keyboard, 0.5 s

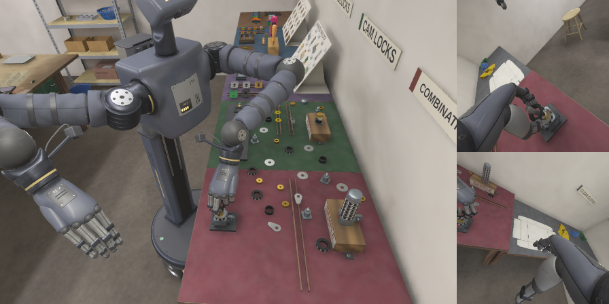R -300 480 314, 0 100 0, 85 0 -53, 96, tips 15 -12 123, 21 106 124, 4 106 125, -13 107 122, -28 104 102. L -58 654 509, 0 100 0, 35 0 94, 31, tips 16 -25 124, 23 -72 125, 7 -71 125, -11 -43 56, -22 -41 51. Camera 753, -3 66 75, 100 5 0

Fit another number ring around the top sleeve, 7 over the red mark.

L> f21 s1 x15
